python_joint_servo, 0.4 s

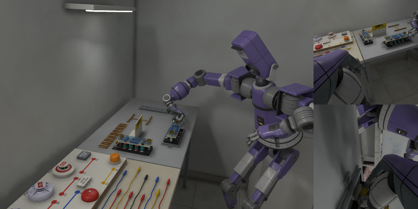R joints 98 81 -105 77 -20 81 -9, 390 -358 854, 52 63 -58, -74 67 5, 7, tips 15 31 124, 16 61 125, 5 46 116, -10 43 55. L joints 109 96 -70 115 130 -72 -15, 359 299 1062, -27 -33 -91, -76 65 0, 96, tips 15 12 123, 21 -106 124, 4 -106 125, -13 -107 122. Torso joints 406. Base. Camera 1234 985 1582, -42 -84 -35, -90 43 5
right.servo_j([1.713, 1.414, -1.839, 1.351, -0.341, 1.412, -0.155])
right.gripper.move(0.007)
right.move_thumb(0.015, 0.031, 0.124)
right.move_index(0.016, 0.061, 0.125)
right.move_middle(0.005, 0.046, 0.116)
right.move_ring(-0.010, 0.043, 0.055)
left.servo_j([1.903, 1.677, -1.213, 2.007, 2.261, -1.250, -0.257])
left.gripper.move(0.096)
left.move_thumb(0.015, 0.012, 0.123)
left.move_index(0.021, -0.106, 0.124)
left.move_middle(0.004, -0.106, 0.125)
left.move_ring(-0.013, -0.107, 0.122)
torso.move(0.406)
base.move(0.000, 0.000, 0.000)

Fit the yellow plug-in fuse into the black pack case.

right.servo_j([1.724, 1.425, -1.829, 1.373, -0.364, 1.408, -0.116])
right.gripper.move(0.000)
right.move_thumb(0.016, 0.044, 0.121)
right.move_index(0.017, 0.049, 0.121)
right.move_middle(0.005, 0.045, 0.120)
right.move_ring(-0.010, 0.042, 0.056)
left.servo_j([1.905, 1.676, -1.211, 2.007, 2.262, -1.253, -0.255])
